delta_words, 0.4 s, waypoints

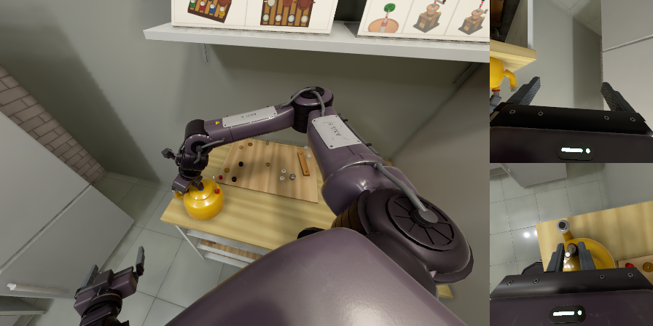R -230 525 350, -41 90 15, 34 0 94, 24. L -380 564 110, -43 47 77, -89 -9 -44, 110. Base. Head -35 48. Camera 649, 0 74 67, 100 0 0

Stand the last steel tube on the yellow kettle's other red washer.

R right 6 up 92 away 7 tipaway 0 open 3 L right 0 B500500500 E501500
